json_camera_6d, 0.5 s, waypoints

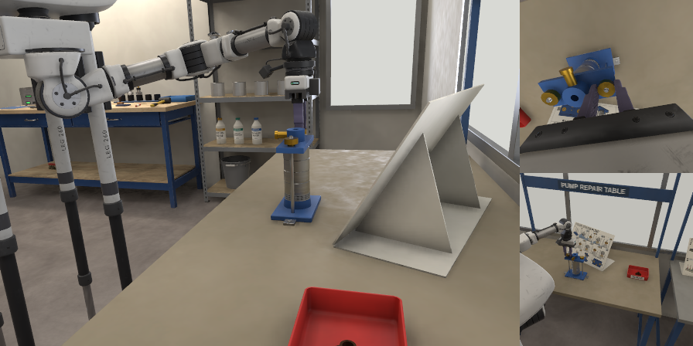R 94 -103 894, 5 96 26, 26 -26 93, 29. Base. Camera 322, -5 -96 -26
{"arm": {"position": [0.094, -0.103, 0.894], "rotation": [-0.963, -0.025, 0.267, 0.264, -0.264, 0.928], "gripper": 0.029}, "base": [0.000, 0.000, 0.000]}

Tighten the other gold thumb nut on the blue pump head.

{"arm": {"position": [0.094, -0.103, 0.894], "rotation": [-0.191, -0.242, 0.951, 0.980, -0.097, 0.172], "gripper": 0.019}, "base": [0.000, 0.000, 0.000]}
